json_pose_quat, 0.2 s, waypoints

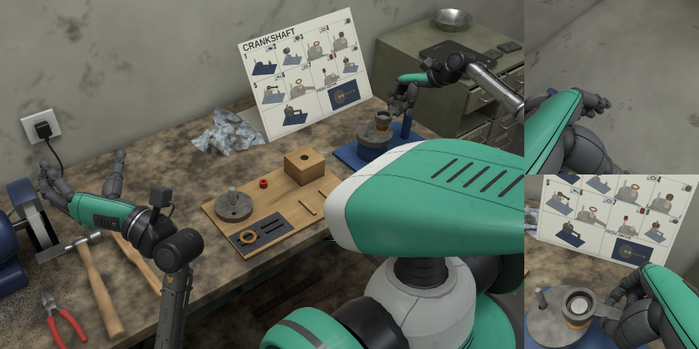R 520 -541 134, 9 39 -91, 98 -19 2, 4, tips 15 34 123, 17 61 125, 7 44 66, -10 41 59, -20 37 55. L 507 303 422, 94 -31 17, -29 -95 -11, 96, tips 15 12 123, 21 -106 124, 4 -106 125, -13 -107 122, -28 -104 102. Base. Camera -171 461 938, 60 -46 -66, -63 -77 -3
{"right": {"position": [0.520, -0.541, 0.134], "rotation": [0.125, -0.753, -0.624, -0.165], "gripper": 0.004, "thumb": [0.015, 0.034, 0.123], "index": [0.017, 0.061, 0.125], "middle": [0.007, 0.044, 0.066], "ring": [-0.010, 0.041, 0.059], "little": [-0.020, 0.037, 0.055]}, "left": {"position": [0.507, 0.303, 0.422], "rotation": [0.078, 0.631, -0.136, 0.760], "gripper": 0.096, "thumb": [0.015, 0.012, 0.123], "index": [0.021, -0.106, 0.124], "middle": [0.004, -0.106, 0.125], "ring": [-0.013, -0.107, 0.122], "little": [-0.028, -0.104, 0.102]}, "base": [0.000, 0.000, 0.000]}

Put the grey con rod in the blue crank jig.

{"right": {"position": [0.520, -0.542, 0.129], "gripper": 0.000, "thumb": [0.020, 0.060, 0.111], "index": [0.021, 0.033, 0.112], "little": [-0.019, 0.037, 0.055]}, "left": {"position": [0.506, 0.304, 0.422]}}
